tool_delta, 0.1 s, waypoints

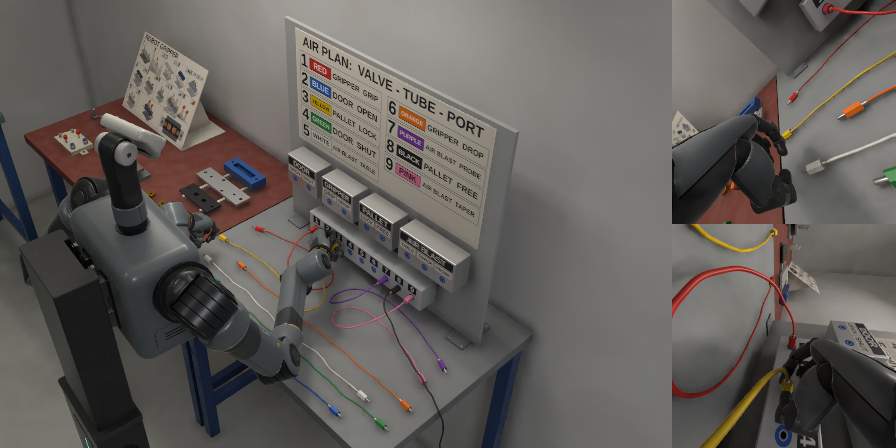R 1 1406 1609, 64 53 56, -56 -19 81, 1, tips 15 33 106, 25 56 109, 6 45 63, -14 43 56. L -393 1436 1655, -14 98 14, -53 5 -84, 9, tips 17 -29 108, 25 -64 109, 6 -44 75, -13 -40 67. Base. Camera 1485, 0 63 77, 100 0 0

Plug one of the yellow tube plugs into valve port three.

R496500502500501500499t500499500i500501500m500500500r500500500 L501499500501500500499t500500500i500500500m500500500r500500500 B500500500
